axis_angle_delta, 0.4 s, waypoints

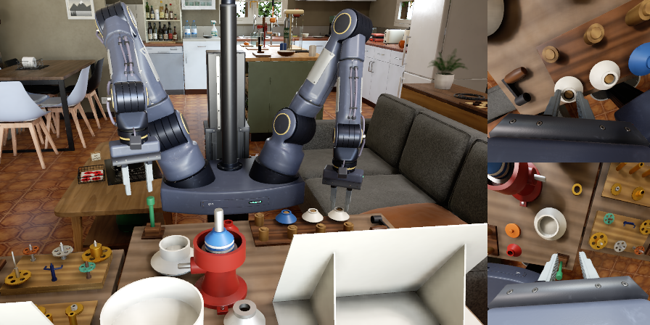R 362 -260 203, 0 0 -100, 27 -96 0, 40. L 240 309 55, 0 -1 -100, -48 -88 1, 29. Base. Camera 1280 -121 614, -93 12 -36, 13 99 0

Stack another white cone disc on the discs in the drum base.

right position: 0.0 0.0 0.0; rotation: 0.00 -0.59 -0.81 0.2
left position: 0.0 0.0 0.4; rotation: 0.60 -0.14 0.79 0.4; gripper: 2.4
base: 0.1 0.0 0.0
